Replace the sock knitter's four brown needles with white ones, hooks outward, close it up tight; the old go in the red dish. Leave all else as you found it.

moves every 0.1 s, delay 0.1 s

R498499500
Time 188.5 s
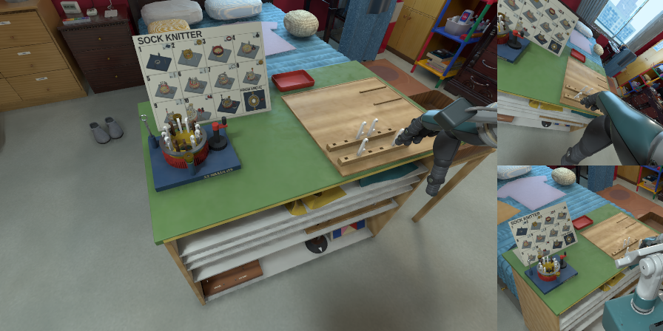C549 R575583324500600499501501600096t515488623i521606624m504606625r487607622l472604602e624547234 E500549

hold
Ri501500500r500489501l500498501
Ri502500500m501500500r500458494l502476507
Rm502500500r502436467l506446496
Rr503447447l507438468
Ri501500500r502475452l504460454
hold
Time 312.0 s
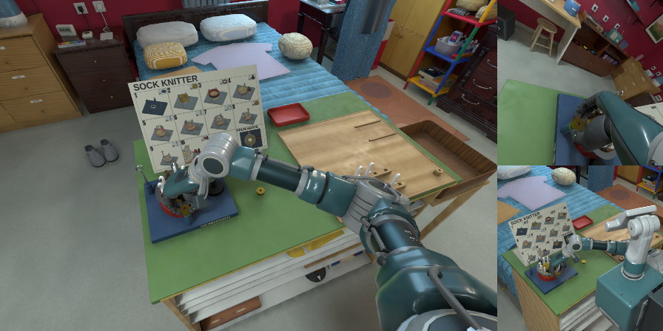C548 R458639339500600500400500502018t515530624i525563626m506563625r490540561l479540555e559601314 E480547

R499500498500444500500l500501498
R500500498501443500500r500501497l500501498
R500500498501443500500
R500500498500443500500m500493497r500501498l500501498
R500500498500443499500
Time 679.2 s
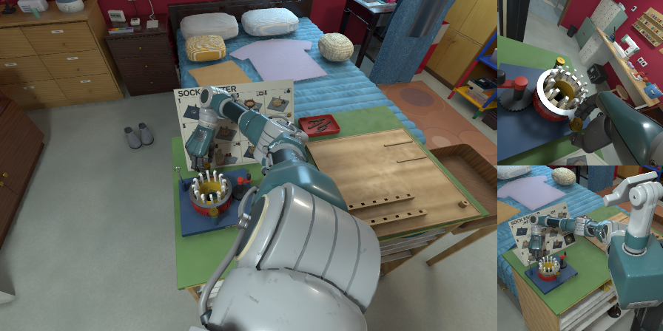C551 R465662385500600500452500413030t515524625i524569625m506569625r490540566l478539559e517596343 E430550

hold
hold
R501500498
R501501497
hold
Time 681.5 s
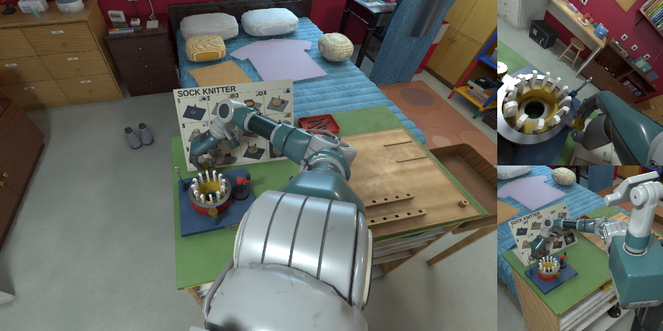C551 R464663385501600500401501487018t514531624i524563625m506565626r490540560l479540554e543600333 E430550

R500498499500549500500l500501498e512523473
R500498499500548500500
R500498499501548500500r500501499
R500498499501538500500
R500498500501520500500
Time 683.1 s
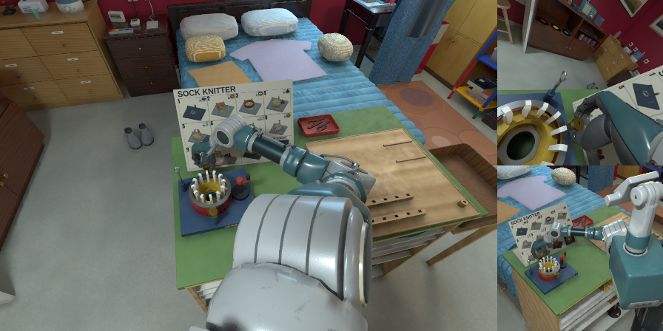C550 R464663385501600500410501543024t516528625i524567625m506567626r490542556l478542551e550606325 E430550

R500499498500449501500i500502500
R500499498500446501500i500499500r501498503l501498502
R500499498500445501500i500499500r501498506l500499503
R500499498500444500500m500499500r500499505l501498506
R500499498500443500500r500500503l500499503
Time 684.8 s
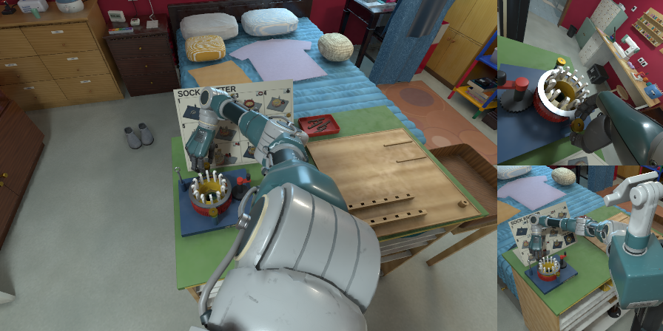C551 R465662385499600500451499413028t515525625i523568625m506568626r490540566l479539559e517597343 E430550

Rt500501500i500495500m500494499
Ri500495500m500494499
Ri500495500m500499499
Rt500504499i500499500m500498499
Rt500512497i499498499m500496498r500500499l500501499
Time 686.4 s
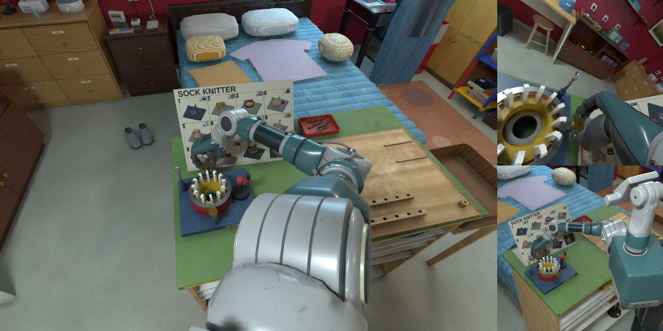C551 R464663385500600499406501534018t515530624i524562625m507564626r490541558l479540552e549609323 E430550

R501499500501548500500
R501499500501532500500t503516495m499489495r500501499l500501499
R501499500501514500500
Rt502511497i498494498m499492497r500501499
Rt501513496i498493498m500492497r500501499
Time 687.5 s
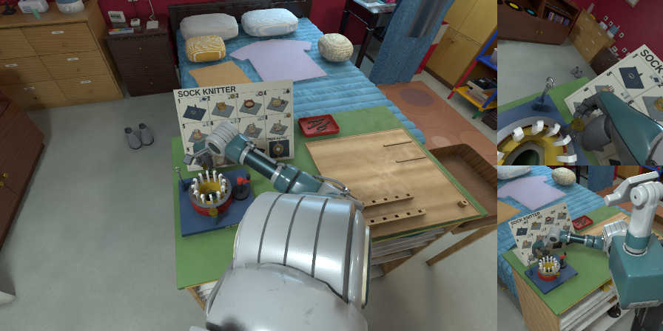C550 R464663385501600500430500571022t517528625i524564626m506564626r490542556l478542551e548614319 E430550

R501499499500449501500t500497500i500502500m500503500e503469531
R501499498500449501500t499497500i499503499m500504500r500499502l500499503
R500499498500447501500i499503499m500504499r500499506
R500498499500445501500i499502500r500499505l500498506
R499498499500443501500m500501500
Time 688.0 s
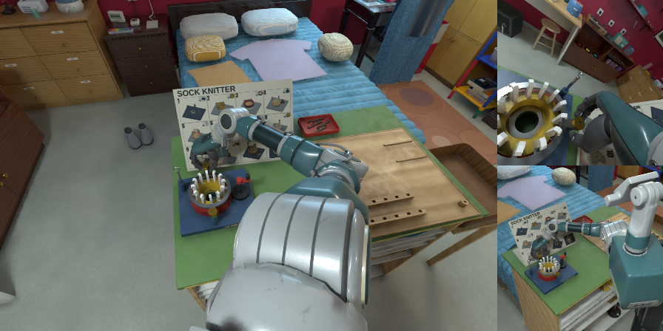C551 R465663385501600500400501501029t516524625i524568625m506569626r490540558l478541553e545603330 E430550

R499498499500443500500r500500502l500500503
R500498499501443500500r500500502l501500502
R501497498500448500500r500500502
R501497498500467500500r500500502
Rr500500502l500500501
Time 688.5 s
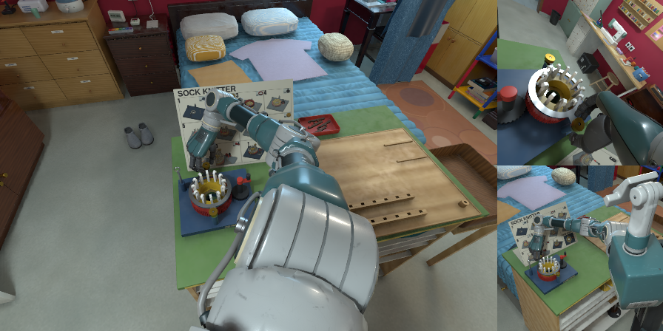C551 R465663385500600501442500419030t516524625i523569626m506570626r490540563l479539558e521598342 E430550

R503499497500498500500r500500502l500500501
hold
Rt499501500i500499500m500499500
Rt499506500i500494500m500495500
hold
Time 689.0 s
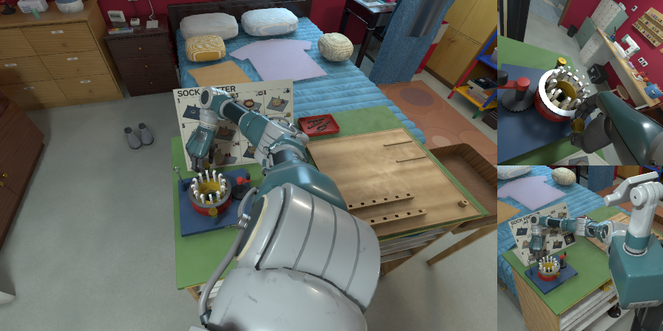C551 R465662385499600500451500413030t515524625i523569626m506570626r490540566l479539559e517597343 E430550

Rt500506500i500494500m500495500
Rt500501500i500494500m500494500
Rt500502499i500498499m500499499
Rt501513496i499494498m500494497r500500499l500500499
Rt503525492i498490496m500491495r500500497l500500497
Rt503530488i498486495m500487494l501500497
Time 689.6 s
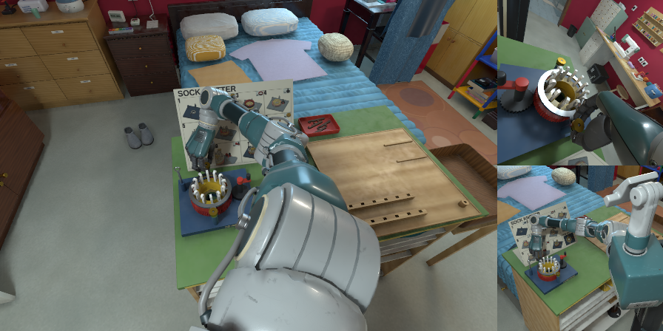C551 R465662385500600500451500413019t515529624i524562625m506564625r490540565l479539559e517597343 E430550

R501499498500508500500t503528489r500500497
R500499498500522500500i498486495m500486494r500500497l501501498
R501499498500532500500l500500498
R501499498500535500500r500500497l500500498
R501498498500527500500r500500497l500500498
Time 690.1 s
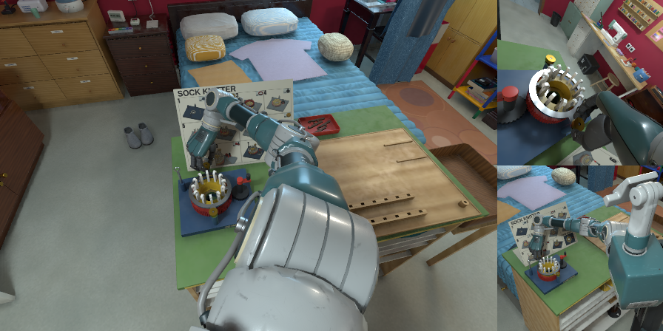C551 R465663385500600500427500431017t514531624i524562625m507564625r490540561l479540555e529599340 E430550

hold
Rt505527489m499486494r500501498l500501498
hold
Rt505519494i498490497m499490496r500501498l500501498
Rr499501499
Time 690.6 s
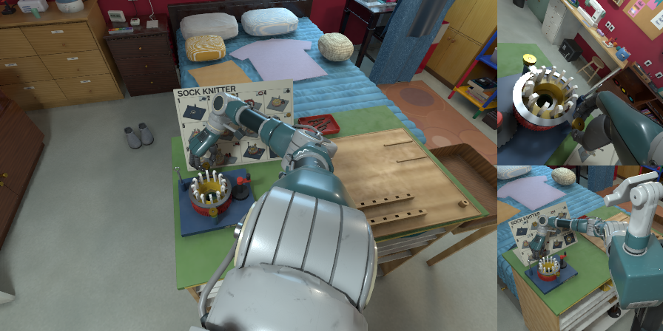C551 R465663385500600500416500445017t514531624i524562625m507564625r491541558l479541552e532600338 E430550

Rr499501499l500501499
R501498499r499502499
hold
hold
hold
R501498499500514500500t504521493i497489496m500489496
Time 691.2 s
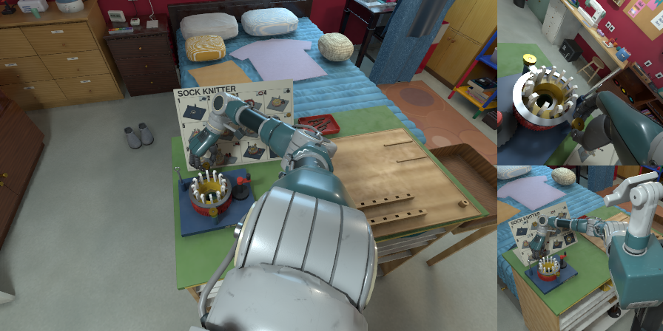C551 R465662385500600500416500445018t515531624i525562626m506564625r490543556l478542551e532600338 E430550

R501498499500528500500
R501497498500535500500t503522492i497488496
R501497499500533501500t502523491i498487495m499488495
R501497499500522501500t503526490i498485495m499487494
Rt503527490m499486494
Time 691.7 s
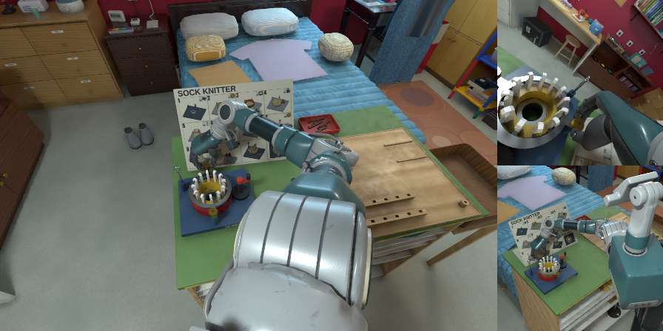C551 R465662385500600499401500490017t516531624i524563626m506564625r490543556l478542551e544602332 E430550

R500497499501502500500i497484494
hold
hold
hold
R500498499500513500500
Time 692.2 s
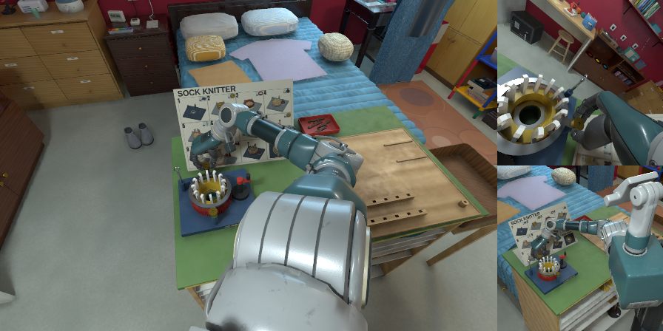C551 R465662385500600500400500492017t516531624i525562625m505563625r490543556l478542551e545602332 E430550

R500498499500527500500
R501497499500535500500
R501497499500533500500
R500497499500522500500
hold
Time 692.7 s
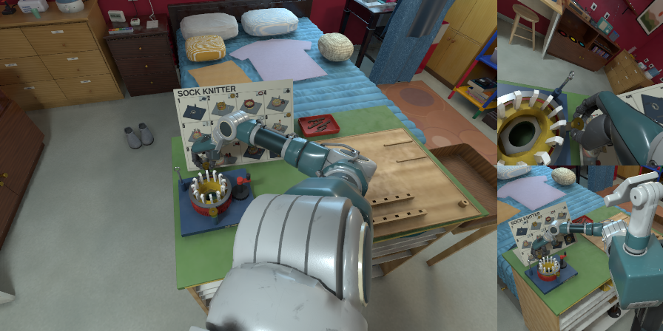C551 R464662385500600500407500538016t516531624i525562625m505563625r490543556l478542551e551603327 E430550

hold
hold
R500498499500514500500
R500498499500527500500t502527489m501488494e498517485
R501498499500535500500
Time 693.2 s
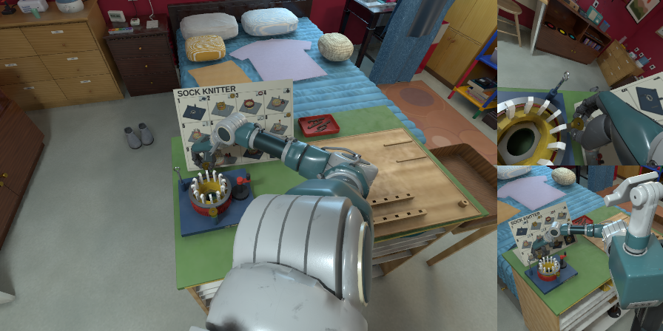C551 R464663385500600500413500549016t516531624i525562625m505562625r490543556l478542551e551604326 E430550

R500498499500533500500
R500497499500522500500
hold
R501497500501502500500
hold
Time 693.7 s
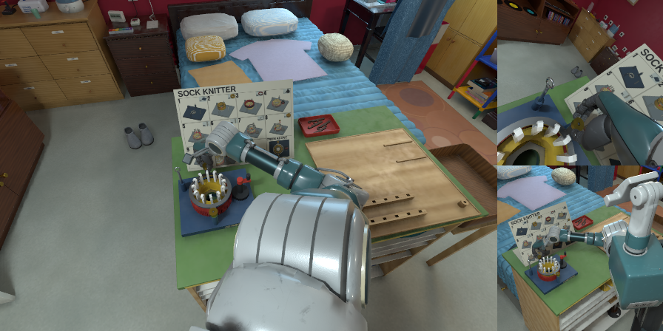C551 R464663385500600500437500578017t515531624i525562625m507563625r490543556l478542551e548614318 E430550

hold
hold
R501497500500499500500t502514496i498492498m499494498
R501498500500496500500t500501500i500500501m500499500
R501498499500480500500t500499500i500501500m500501500
R501499498500463500500t500499500i500502500m501502500
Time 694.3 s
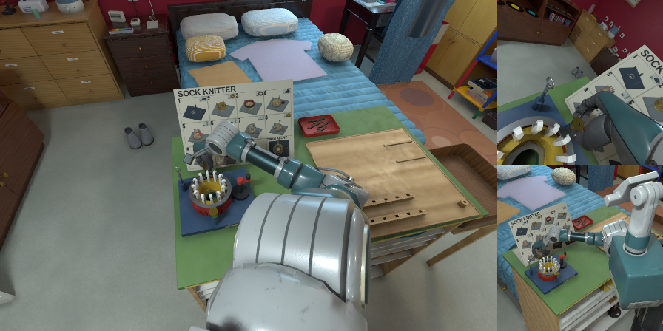C550 R464663385500600500430500572020t515529625i525563626m507564626r490543556l478542551e549611321 E430550

R501499499500454500500t500499499i500502499m500502499e508464529
R502499499501454500500t499498499i500502499m500502499
R501499498501453500500t499495499i499506499m500505500r500500503l500499503
R501500497500450500500m500503501r500499504
R501500498499447500500t500498501i498505500r500498507l501498506
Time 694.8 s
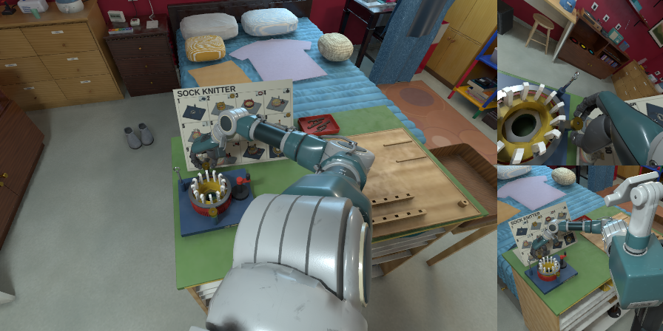C551 R464662385501600501400501499030t515524624i525569625m507569625r490542558l478541553e547599333 E430550

R501500498499445501500i499501500l500499503
R500499498500444501500m499500500r500500503l500500503
R501499497500443500500i500498501r500500502l500500502
R501498497500448499500r500500502
R501498497500467499500i500499500
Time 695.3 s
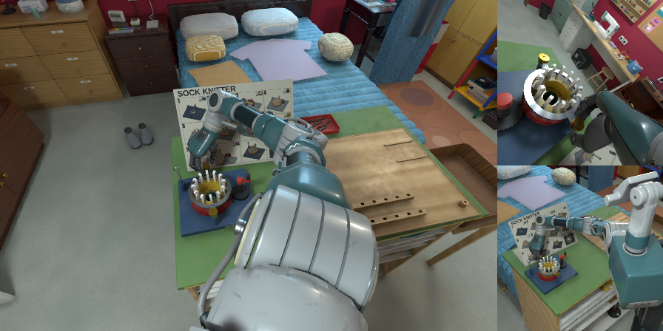C551 R465662385499600501441500419030t515524625i524570626m506569626r490541564l478540558e522596342 E430550

Rr500500502l501500501
hold
R503499498499500500500r500499501
Rl500499501
hold
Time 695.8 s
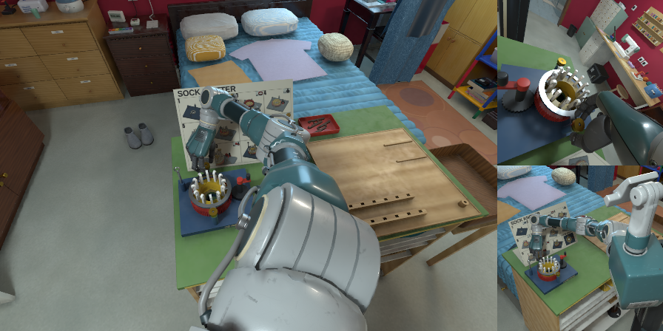C551 R465662385499600500451499413030t515524625i524569625m506569626r490540566l479540559e518596343 E430550

hold
hold
hold
R501500497
hold
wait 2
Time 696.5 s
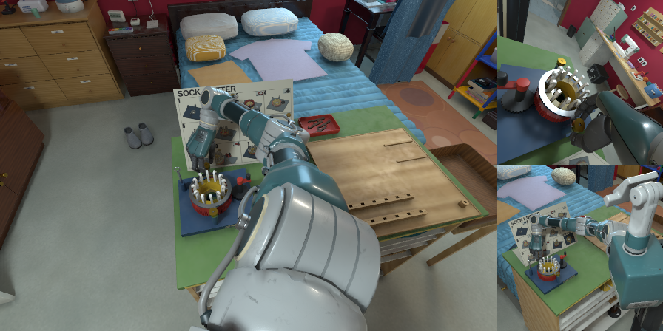C551 R465662385500600500451499413030t515524625i524569625m506569626r490540566l478539560e518596343 E430550

Rt500505499i500497500m500496499
Rt500507499i500496500m500494499
Ri500496500m500495500
Rt500501500i500495500m500496500
Rt500499500i500495500m500501500
R501499498i500495500
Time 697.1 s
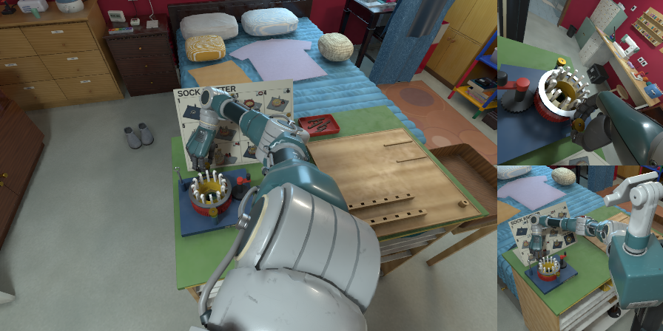C551 R465662385500600499451499413021t515528624i524563625m506565625r490540566l478539560e518596343 E430550

R501499498501503500500i500495500
R501499499501514500500t501506499i499498499m500497499
R501499499500527500500t501513497i499495498m500494498r500500497l501501498
R501499499500534500500t501514496m500493498
R501498499500532500500t501513497i499493498m500493498r500500497l501501497
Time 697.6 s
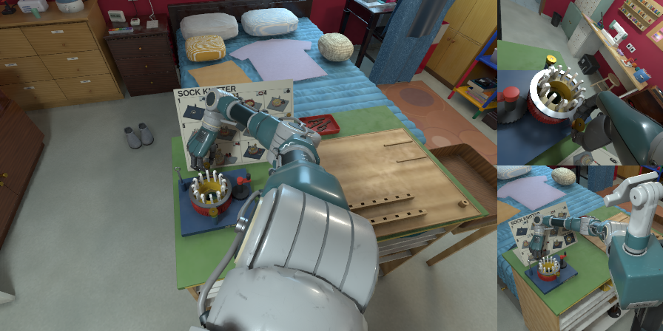C551 R465663385500600500427500431018t514530624i524561625m506565625r490540564l479540558e528597341 E430550

R501498499500520501500t502515496i498492497m500491497r500500497l501500497
R500498499500508501500t503517495i498490497m499489496r500500497
Rt504519493i498489496m499487495r500500497l500500498
Rt505522492i498488496m499486494r500500497l500500498
Rt505525490i497487495m500485494l500500498
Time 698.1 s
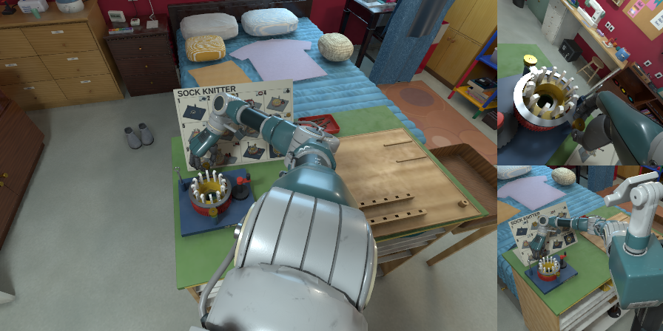C551 R465662385500600500416500445017t514531624i524560625m506565625r490540560l479540554e533598339 E430550

R501499499500509500500r500501497l500501498
R501499499500522500500l500501498
R501498499500531500500
R501498500501534500500
R500498500501527500500i498487495m498485493r500501499l500501499
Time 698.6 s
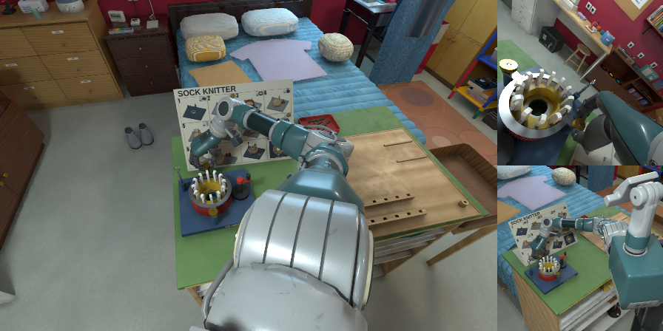C551 R465663384500600500402500479016t514531624i524561625m507565625r490541557l478541552e543598335 E430550

R500498500501515500500
hold
Rr500502499
hold
R501498501500503500500
R501498501500515500500
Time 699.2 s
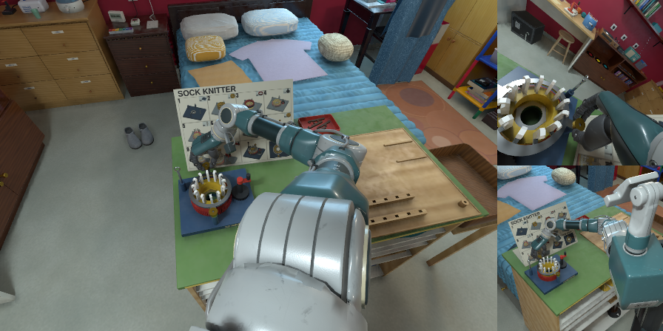C551 R465663384500600500400500492016t513531624i524560625m505565625r490543556l478542551e546598334 E430550

R501499501500527500500
R501498501501534500500
R501498501501532500500t508524491m500484493
R501498501501521500500
hold
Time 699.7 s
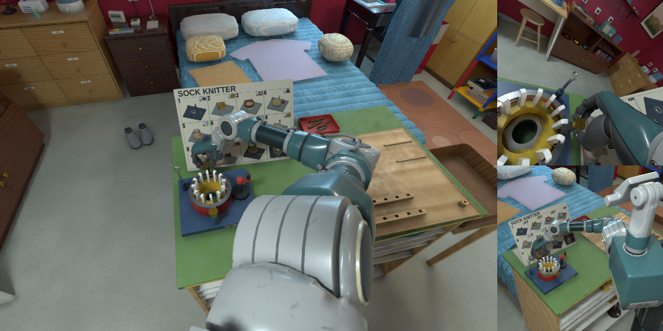C550 R465663384500600500406500535015t511532623i525560625m505566625r490543556l478542551e553598330 E430550

R501498502t511524491
hold
Rt512523492i497489496
Rt506511497i498495498m500492497
Rt499500500i499500500m500500501
Rt500499500i500501500m500501500
Rt500499500i500502500m500502500
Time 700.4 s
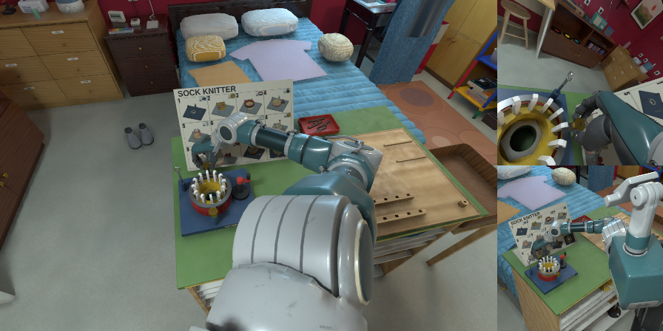C550 R464662384500600500408500538018t510531624i525561625m505567626r490543556l478542551e553598330 E430550

Rt501498499i500502499m500502499
Rt500497500i499502500m500503500
Rt502494500i499507500m500504500r500499502l500500502
Rt503495501i498507500m500502500r500498506l500499503
Rt504496501i498507500m501501500r500499505l501497504
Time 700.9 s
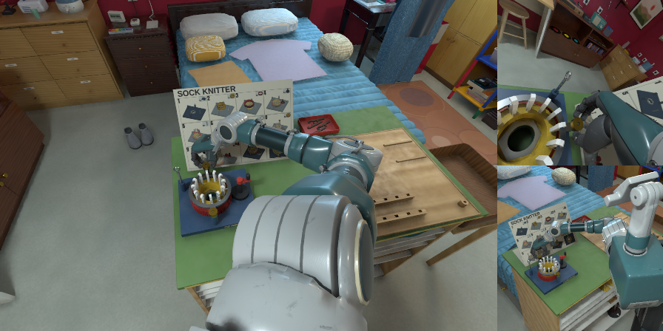C551 R465662385500600500408500539028t511526624i525567625m506570625r490542557l478542552e553598330 E430550

Ri499502500r500499503l501498505
R500491498r500498504l500500503
R501476497l500500503
R501462495i500499500
R502456491r500500502
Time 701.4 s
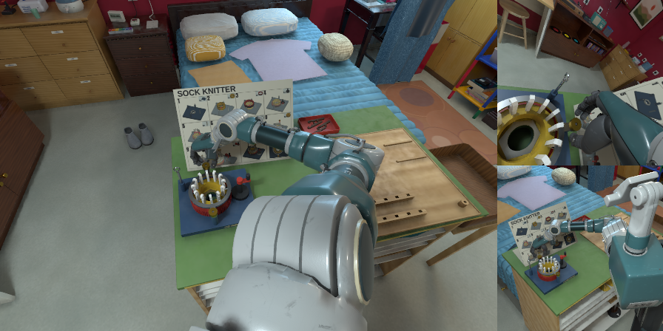C551 R465657385500600500408500539033t514523624i524571625m506571625r490539564l478540558e555595330 E430550

R503455484l500500501
R505456477l500500501
R506458472r500501501
R506459470
R506465472
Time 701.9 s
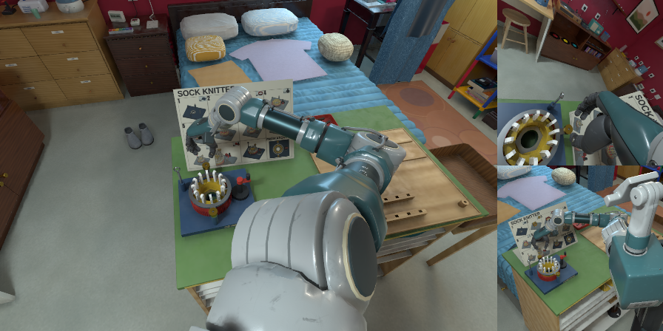C551 R467635375500600501408500539032t515523624i524570625m506571625r490540566l478539559e562592327 E430550

R505472477
R503482486
R501492493
hold
hold
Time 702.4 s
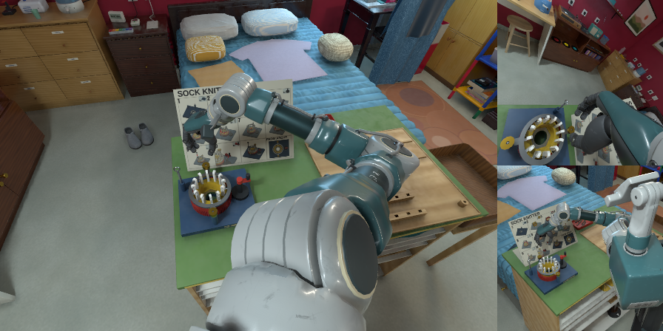C550 R468625368500600501408500539033t515523624i524570625m507571625r490540566l478539559e564592325 E430550

hold
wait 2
R499499500
R498499500
hold
hold
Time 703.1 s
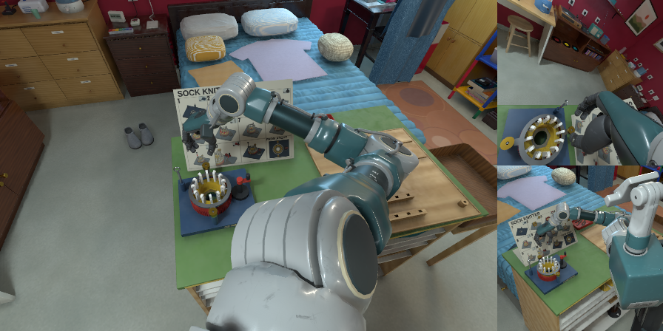C551 R468625368500600500408500539033t515523624i524570625m507571625r490540566l478539559e563592325 E430550

hold
hold
hold
hold
hold
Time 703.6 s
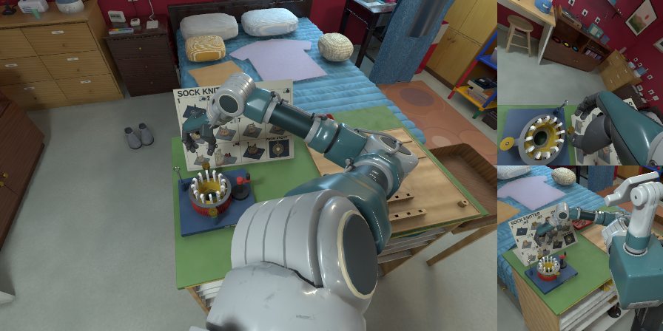C551 R468625368500600500408500539033t515523624i524570625m507571625r490540566l478539559e563592325 E430550

hold
hold
hold
hold
hold
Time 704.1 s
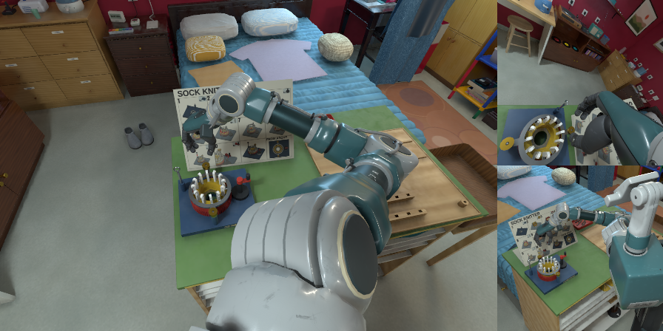C551 R468625368500600500408500539033t515523624i524570625m507571625r490540566l478539559e563592325 E430550

done
